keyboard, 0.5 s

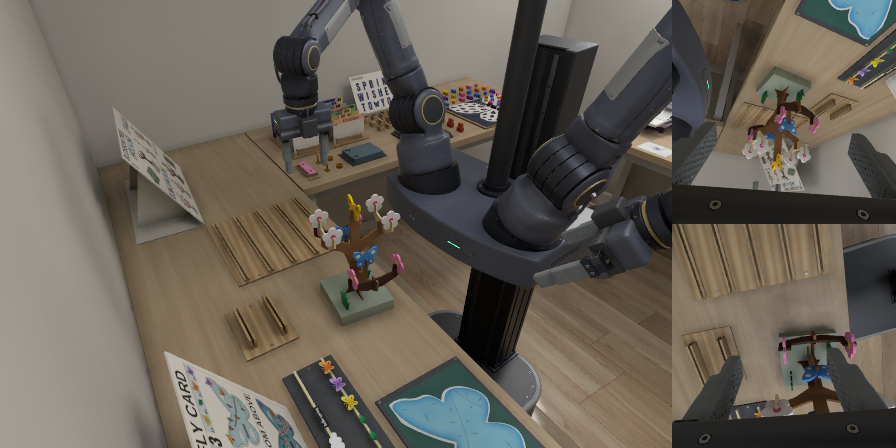R -81 434 840, 0 100 0, 92 0 39, 70. L 310 417 486, -52 73 44, -64 0 -77, 110. Base. Camera 731, -2 58 81, 100 4 0

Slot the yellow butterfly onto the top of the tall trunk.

esc
